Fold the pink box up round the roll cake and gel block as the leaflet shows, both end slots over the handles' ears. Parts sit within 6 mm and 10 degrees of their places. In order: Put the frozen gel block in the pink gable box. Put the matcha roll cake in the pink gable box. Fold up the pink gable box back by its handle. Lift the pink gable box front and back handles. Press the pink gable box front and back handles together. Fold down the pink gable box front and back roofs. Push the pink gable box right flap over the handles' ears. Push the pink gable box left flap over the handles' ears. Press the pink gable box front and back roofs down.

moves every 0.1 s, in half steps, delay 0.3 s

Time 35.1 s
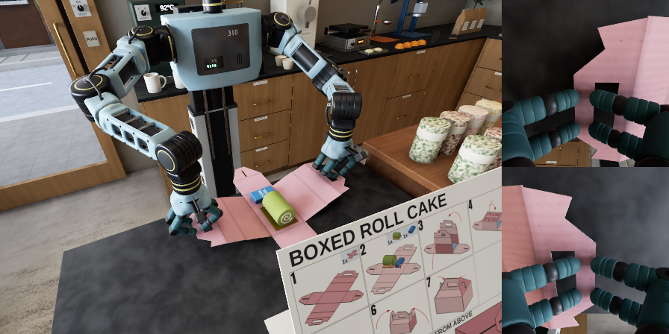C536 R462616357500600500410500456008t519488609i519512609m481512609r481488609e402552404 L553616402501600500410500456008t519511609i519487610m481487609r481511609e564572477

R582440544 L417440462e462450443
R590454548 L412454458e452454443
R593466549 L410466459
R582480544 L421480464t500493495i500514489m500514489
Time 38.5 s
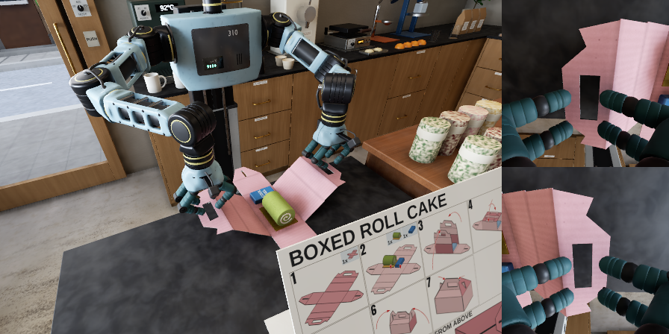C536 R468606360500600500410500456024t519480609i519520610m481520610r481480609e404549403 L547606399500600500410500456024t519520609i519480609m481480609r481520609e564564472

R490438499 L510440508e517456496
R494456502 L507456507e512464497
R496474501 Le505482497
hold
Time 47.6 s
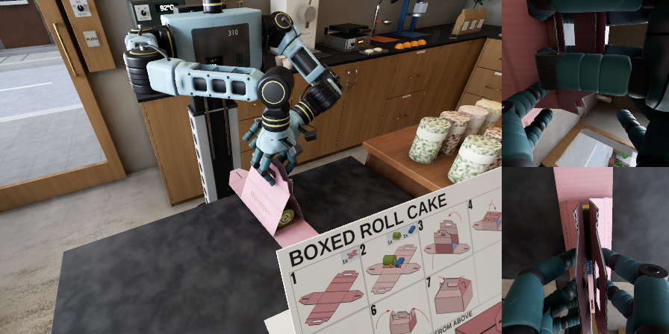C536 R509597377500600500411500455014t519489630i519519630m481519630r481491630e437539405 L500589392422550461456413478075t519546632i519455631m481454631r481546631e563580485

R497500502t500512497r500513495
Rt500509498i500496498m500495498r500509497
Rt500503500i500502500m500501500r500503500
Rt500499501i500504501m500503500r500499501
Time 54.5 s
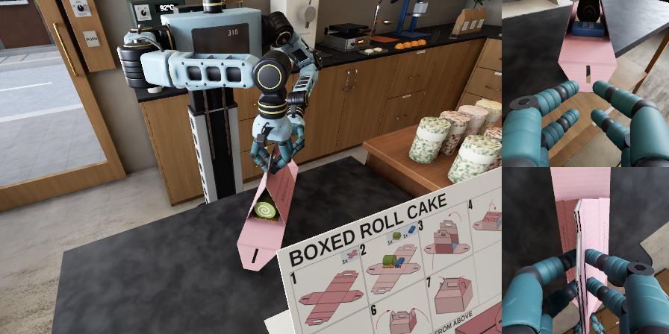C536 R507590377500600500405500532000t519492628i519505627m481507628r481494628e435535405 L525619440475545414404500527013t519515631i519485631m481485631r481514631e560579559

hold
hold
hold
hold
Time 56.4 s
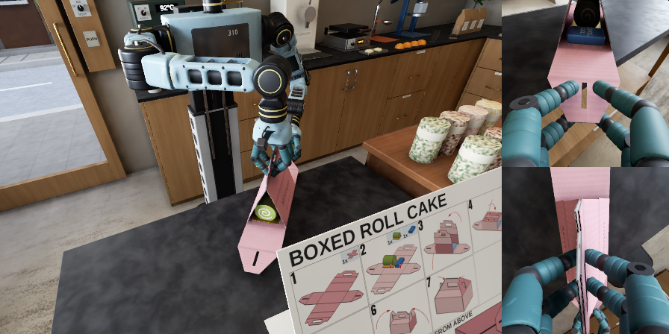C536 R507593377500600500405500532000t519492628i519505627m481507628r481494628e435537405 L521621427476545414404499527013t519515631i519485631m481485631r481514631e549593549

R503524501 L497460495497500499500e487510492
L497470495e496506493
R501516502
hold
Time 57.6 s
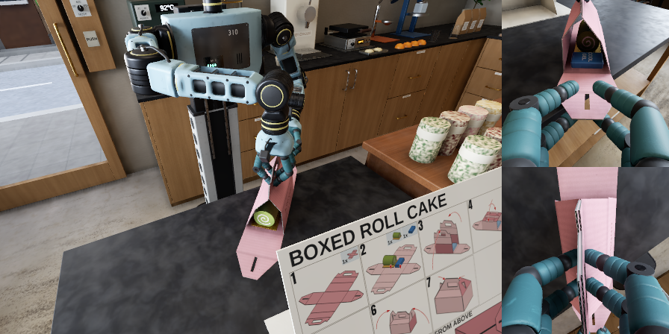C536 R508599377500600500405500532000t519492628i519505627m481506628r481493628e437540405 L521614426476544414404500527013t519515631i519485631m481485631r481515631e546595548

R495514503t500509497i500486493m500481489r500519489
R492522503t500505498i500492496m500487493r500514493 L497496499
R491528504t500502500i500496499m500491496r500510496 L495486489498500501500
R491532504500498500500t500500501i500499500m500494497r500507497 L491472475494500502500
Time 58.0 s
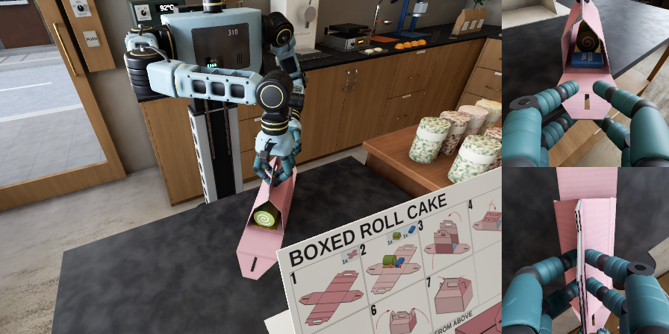C536 R508599377500600500405500532000t519492628i519505627m481506628r481493628e437540405 L521614426476544414404500527013t519515631i519485631m481485631r481515631e546595548

R492532503t500499501i500499500m500495498r500504498 L489456462489500502500
R492532503t500498501i500501500m500497498r500502499 L487444456488500503500
R492528503501498502500t500497501 L484436455486500504500
R492524503i500502501m500498499r500501500 L482434455483500504500
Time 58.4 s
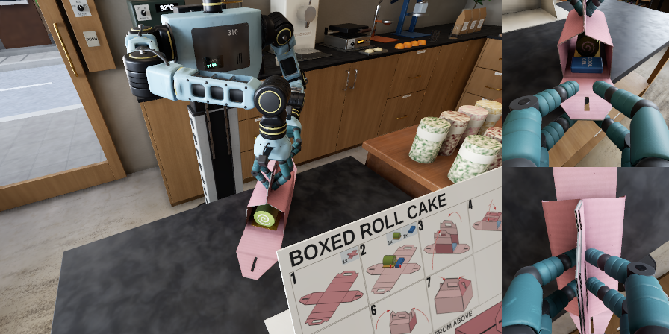C536 R507603377500600499405501532000t519491629i519507629m481508629r481493628e436541405 L520611422476542413404500527013t519515631i519485631m481485631r481515631e545597545

Rm500499500 L478440450482500505500
R495510503t500497501i500501500m500501500 L476448446482500505500
Rt500498501m500502501r500500501 L477460448483500504500
R497506502t500500501m500501501 L482472455486500504500
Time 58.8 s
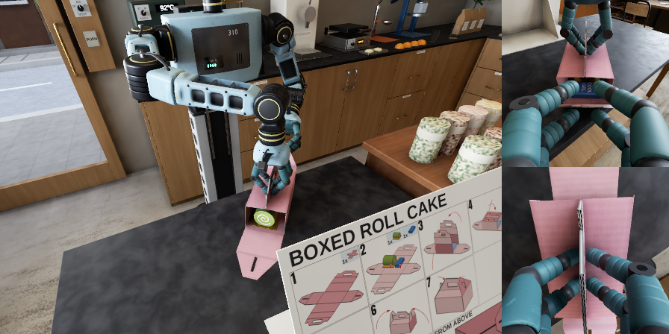C536 R507607377500600499405500531002t519489629i519508629m481508628r481491629e435543405 L517600413475533409404500527013t519515631i519485631m481485631r481515631e543600538

Rt500500501 L487484470
Ri500500501r500501500 L494492484
Rm500500501
hold
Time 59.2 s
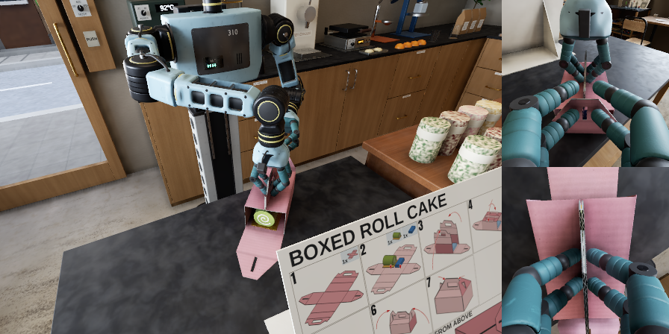C536 R506607377500600500405500531003t519489630i519509629m481509629r481491630e435543405 L514595407474526407404500527013t519515631i519485631m481485631r481515631e541603530

Ri500499500m500499500r500502500
Rt500501500
hold
hold
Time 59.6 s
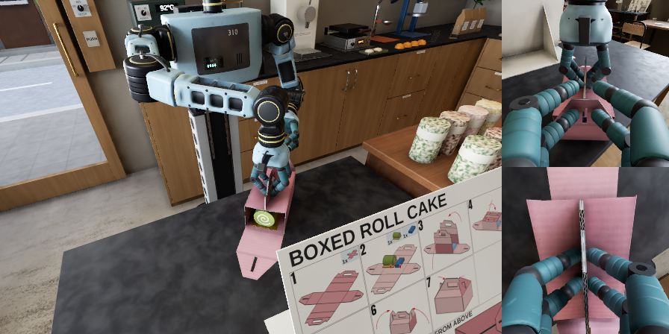C536 R506607377500600500405500531003t519489630i519508629m481508629r481491630e435543405 L514595406474526407404499527013t519515631i519485631m481485631r481515631e541603530

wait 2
L497498488
L492496474
L488494465
L486494461
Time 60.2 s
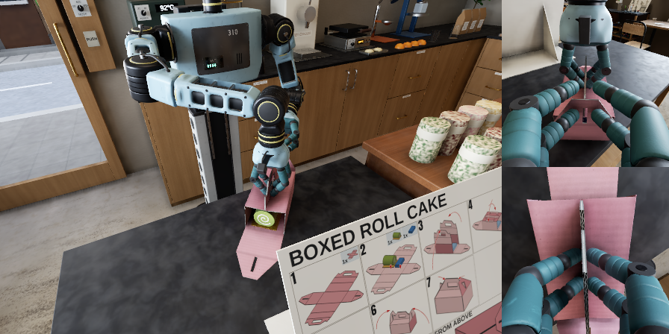C536 R506607377500600500405500531002t519490630i519508629m481508629r481492630e435543405 L514595406474526407404499527013t519515631i519485631m481485631r481515631e540603529

L486498464
L487502466
L489504469
L490508471r500501500
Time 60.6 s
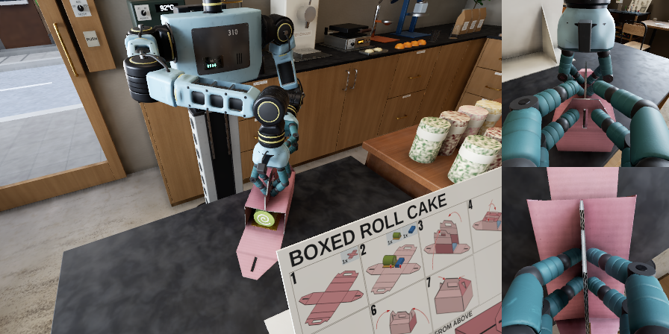C536 R506607377500600500405500531002t519490630i519508629m481508629r481492630e435543405 L513595400474526407404499527013t519515631i519485631m481485631r481515631e539604523

R498500501 L494506480
R498498501
R499496503
R499494503 L499500498
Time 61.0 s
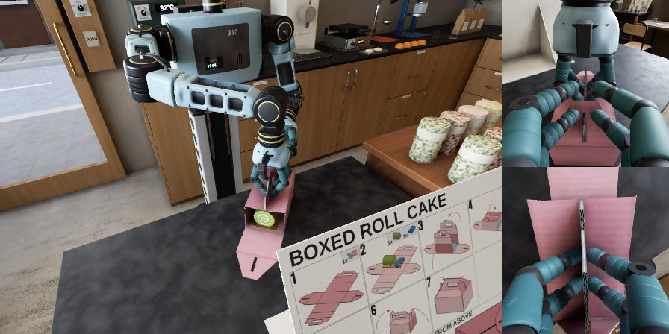C536 R506607377500600500405500531002t519490630i519508629m481508629r481492630e435543405 L511595395474526407404499527013t519515631i519485631m481485631r481515631e537605518

Rt500501500i500499500m500499500r500502499 L502496511m500499500
L505492526
R497496502m500498500 L511488545
Ri500498500 L514490560
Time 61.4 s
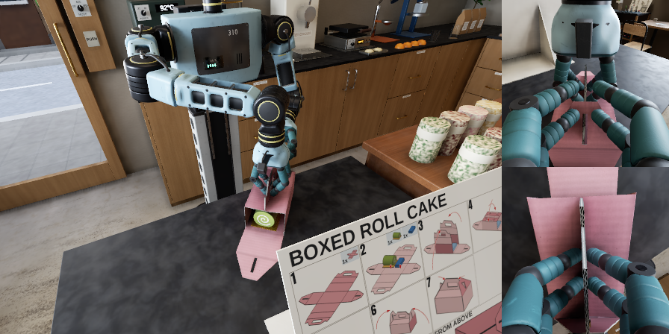C536 R506607377500600500405500531002t519490630i519508629m481509630r481491630e435543405 L511595395474526407404499527013t519515631i519485631m481485631r481515631e537605518

L516494559
Rr500502499 L512498550
Rm500497499 L507498532
hold
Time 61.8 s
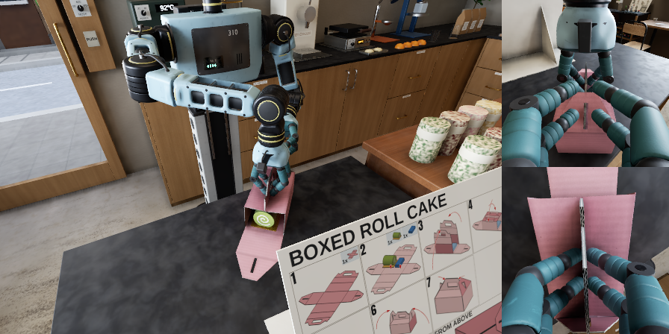C536 R506606377500600500405500531002t519490630i519508630m481509630r481492630e435543405 L513594402474526407404500527013t519515631i519485631m481485631r481515631e540604526

hold
Rm500498499 L499500503
hold
hold
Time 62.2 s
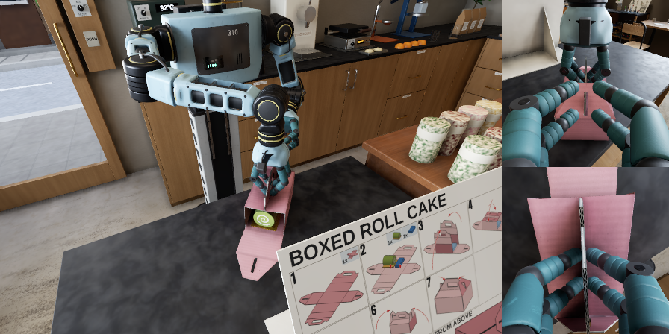C536 R506606377500600500405500531001t519490630i519508630m481509630r481492630e435543405 L514594406474526407404499527013t519515631i519485631m481485631r481515631e541603529

Rt500506498i500491496m500491496r500509496 L511508517503502498500
R499496503t500513494i500481490m500481490r500519490 L528520534505506497500e541480533
R499486503t500518490i500474483m500473483r500527483 L550538560511512495500
R499474503500498500500r500526484 L566552581516516494500
R499464503500490500500t500516491 L579564596520518494500
R499462503500480500500 L582572601520518494500
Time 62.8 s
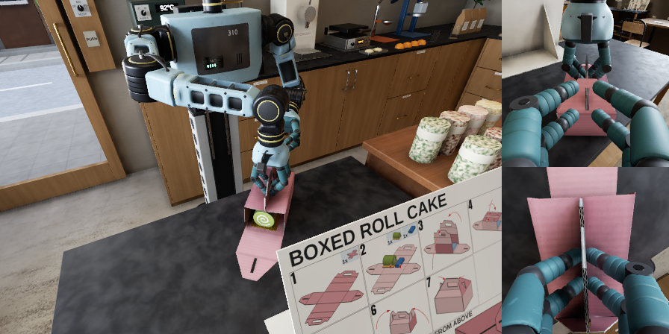C536 R506606377500600500405500531000t519492630i519506629m481507630r481493629e435543405 L517596409473528408404500528014t519515631i519485631m481485631r481515631e546600534

R501470502500460500500 L573580598519514492500
R503482501500440500500 L562584589517508493500
R503492501500422500500 L544576569513504494500
R503496501500412500500 L531560549509502496500
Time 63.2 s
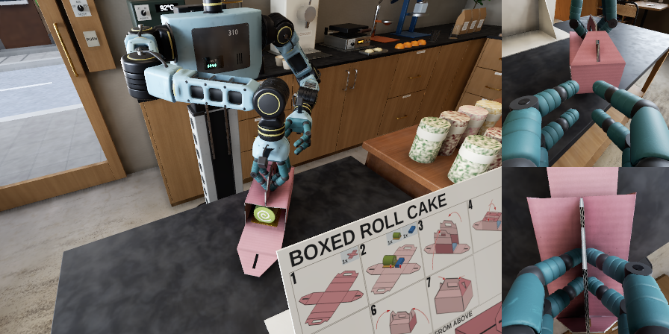C536 R506601377500600500403500524000t519493629i519505629m481507629r481494629e435540404 L529607424465538414407500537014t519515631i519485631m481485631r481515631e567582547

R501498502500410500500 L514536529
R502498503500408500500 L506518516503500498500
R502498503500408500500
R502498506500408500500
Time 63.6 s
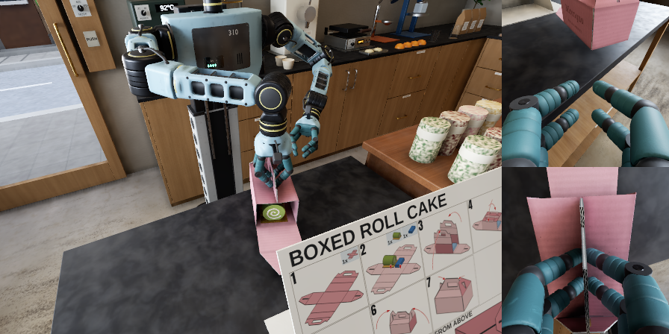C536 R507600377500600500402500482000t519493629i519505629m481507629r481494629e436540405 L536618435464544418408499540014t519515631i519485631m481485631r481515631e575569550

R502498506500408500500
R502498506500406500500
R501498504502406499500
R499498506502406499500
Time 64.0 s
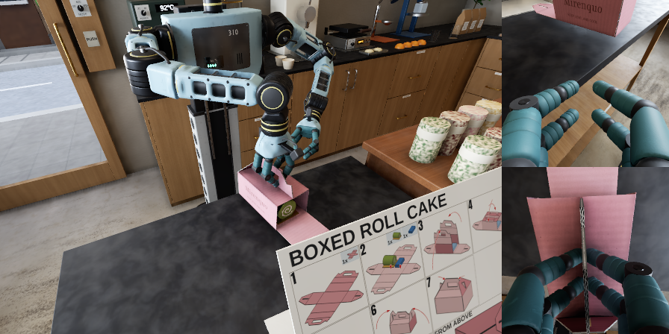C536 R508600378500600500423499437000t519493629i519505629m481507629r481494629e436540405 L537620436464545418408500540014t519515631i519485631m481485631r481515631e575569551

R499498506500408500500
R498498508500408500500
R498498508500408500500
R497498507500408500500
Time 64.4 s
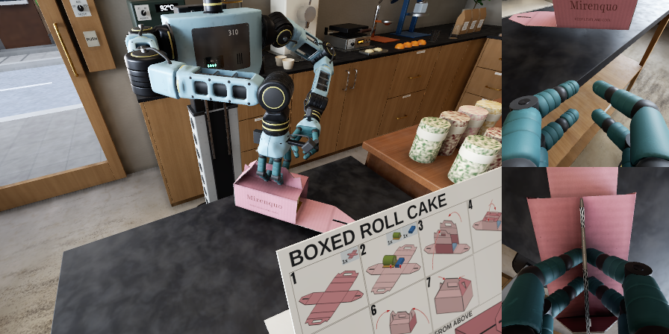C536 R509600379500600500471500404000t519493629i519505629m481507629r481494629e437540405 L537620436464545418408500540014t519515631i519485631m481485631r481515631e575569551

R497498507500408500500
R494498506500406500500
R494496506500406500500
R494496506500408500500
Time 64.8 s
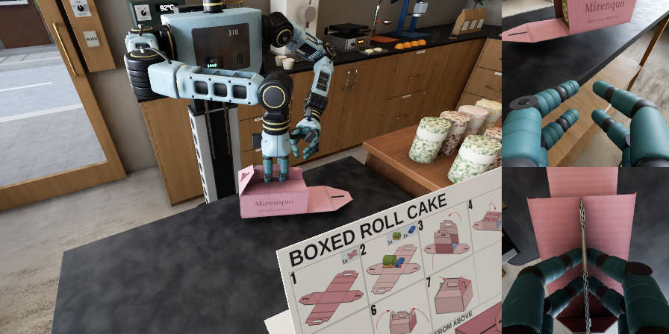C536 R509600379500600500515500401000t519493629i519505629m481507629r481494629e436540405 L537620436464545418408500540014t519515631i519485631m481485631r481515631e575569551

R494496506500414500500
R493498504500420500500
R493498504500438500500
R495498503501454502500
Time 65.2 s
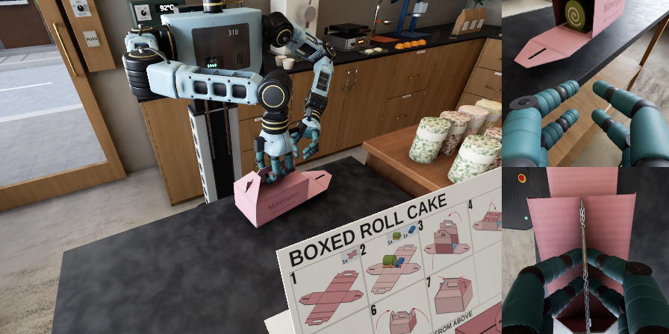C536 R508600380500600500562500422000t519493629i519505629m481507629r481494629e435540405 L537620436464545418408500540014t519515631i519485631m481485631r481515631e575569551

Rt500515492i500475483
R497498502
R497498502500496500500
hold
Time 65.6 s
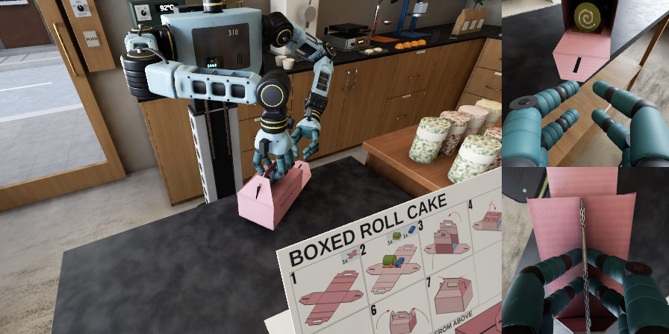C536 R508600381500600500585500447000t519493629i519505629m481507629r481494629e435540405 L537620436464545418408500540014t519515631i519485631m481485631r481515631e575569551

hold
hold
hold
hold
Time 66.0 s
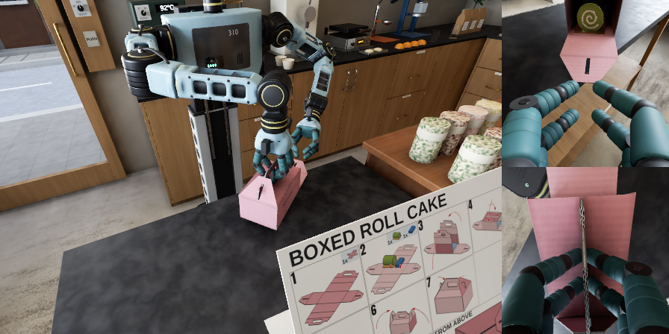C536 R508600381499600500587500450000t519493629i519505629m481507629r481494629e435540405 L537620436464545418408500540014t519515631i519485631m481485631r481515631e575569551

L496498501
hold
hold
Rm500474483
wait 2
L490502485
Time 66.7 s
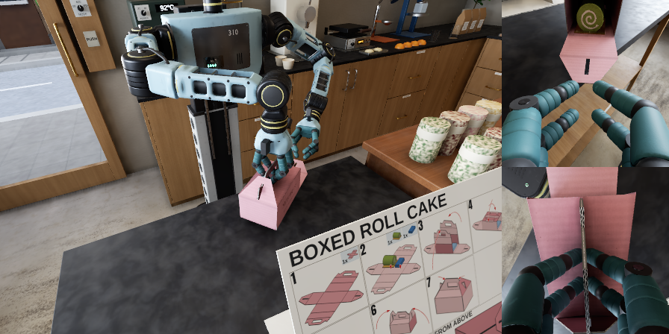C536 R508600381499600500587500450000t519493629i519505629m481507629r481494629e435540405 L537620436464545418408500540014t519515631i519485631m481485631r481515631e574570551

L483506468
L475508452
L469504443
L469502446
R497500499 L473496453
R498514501 L479484468
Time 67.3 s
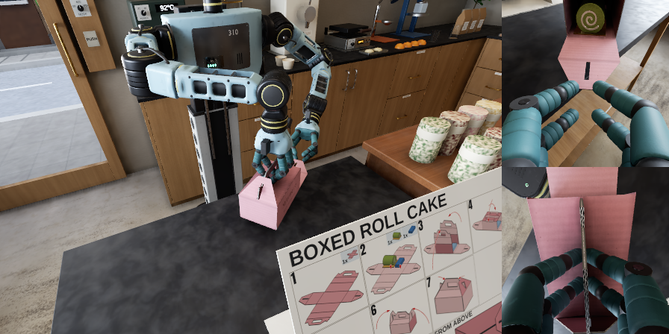C536 R508600381499600500587500450000t519493629i519505629m481507629r481494629e435540405 L534621430464545418408500540014t519515631i519485631m481485631r481515631e570579547

R498530501 L487468480
R497536502 L491460489498500501500
R497532502 L494460492
R497520502499498498500 L495472496
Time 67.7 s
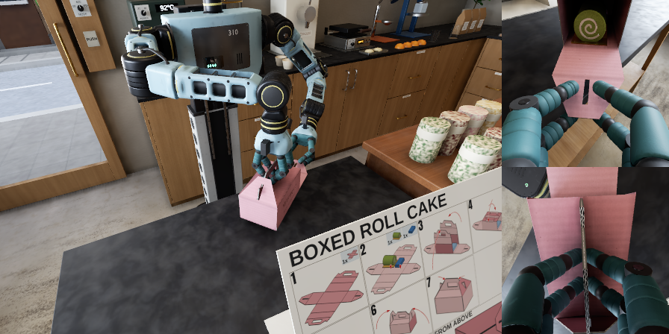C536 R508602381499600500587500450000t519493629i519505629m481507629r481494629e435541405 L530620423464545418408500540014t519515631i519485631m481485631r481515631e565586542

hold
R497502502
L498496501
Rt500514493m500473482r500525485
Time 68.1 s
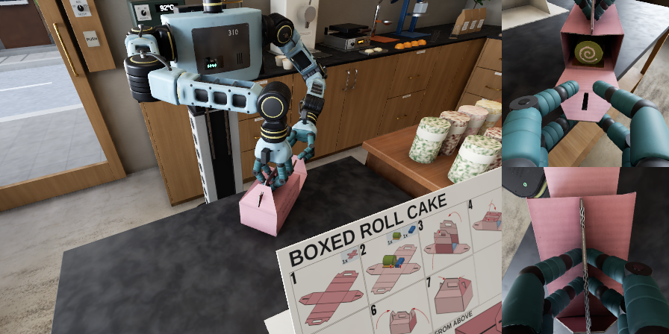C536 R508607381500600500587500450000t519493629i519505629m481507629r481494629e435543405 L530615422464545418408500540014t519515631i519485631m481485631r481515631e565586542

hold
L495488496497500499500
L491470489494500502500
L484450477491500504500
L479436466487500506500
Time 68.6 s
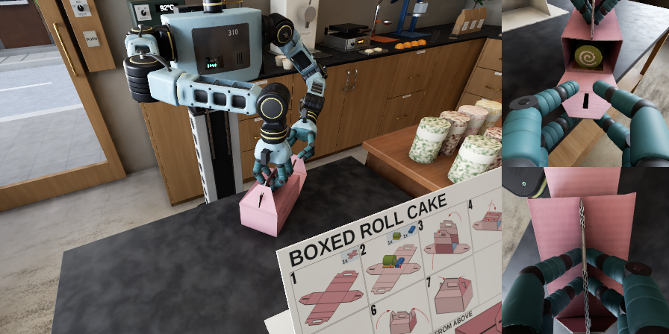C536 R508607381500600500587500451000t519492629i519505629m481507629r481494629e435543405 L530614422464545418408500540014t519515631i519485631m481485631r481516631e565586542

L474432457483500507500
L470434448483500507500r500499500
L466440441481500508500
L461448435481500508500
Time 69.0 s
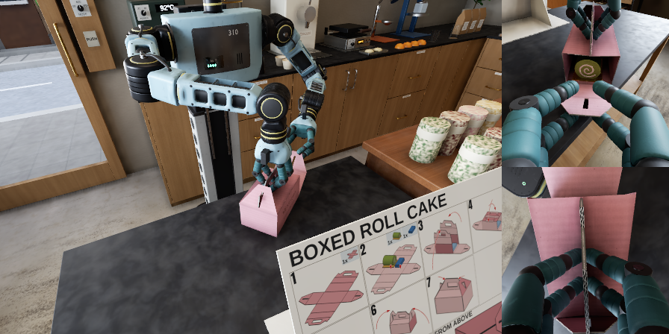C536 R508607381500600500587500451000t519492629i519505629m481507629r481494629e435543405 L528607418463540416408500540014t519515631i519485631m481485631r481515631e564589538

L461460435486500507500
L464472440489500505500
L467482447
L473490456
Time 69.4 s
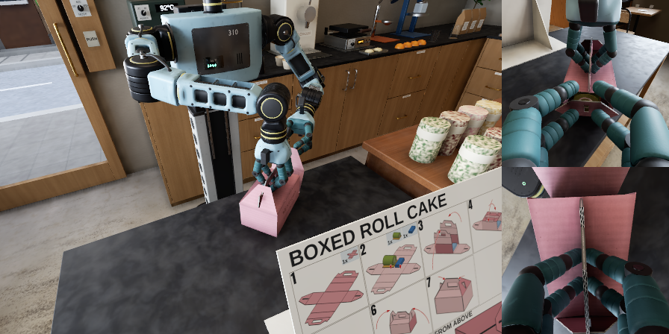C536 R508607381500600500587500451000t519492629i519505629m481507629r481494629e435543405 L522597406462529412408500540014t519515631i519485631m481485631r481515631e559595528

L477494462r500501500
L479498466
L482502469
L481506472
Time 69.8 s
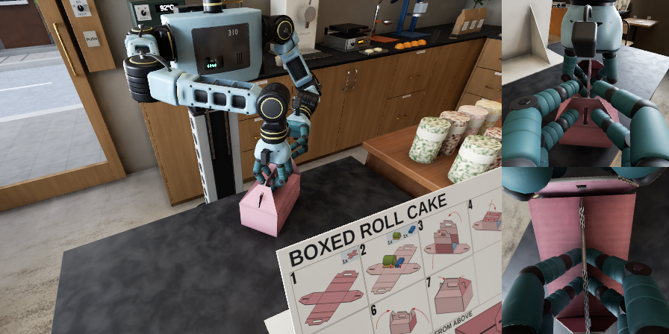C536 R508607381500600500587500451000t519492629i519505629m481507629r481494629e435543405 L518594399461526412408500540014t519515631i519485631m481485631r481514631e555598520

L484506479
hold
L498498501
L507492514e499502510
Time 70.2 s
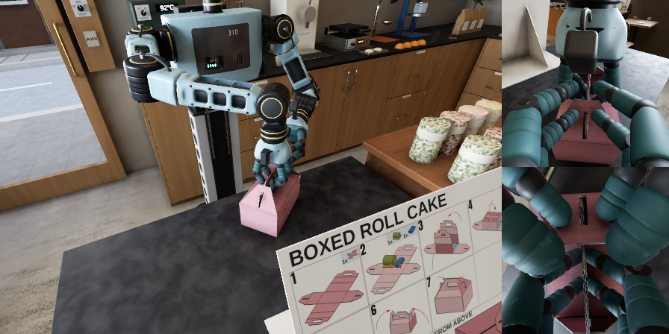C536 R508607381500600500587500451000t519492629i519505629m481507629r481494629e435543405 L515595393461526412408500540014t519515631i519485631m481485631r481515631e553599515

L516490530e509498528
L523490549
L526494557
L524496551
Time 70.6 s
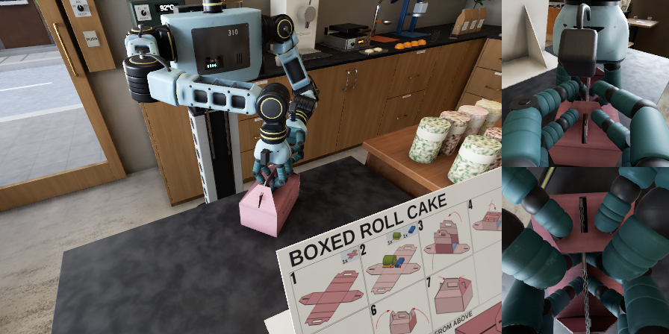C536 R508607381500600500587500451000t519492629i519505629m481507629r481494629e435543405 L515595394461526412408500540014t519515631i519485631m481485631r481515631e553599516

L517498537
L509498521
hold
hold
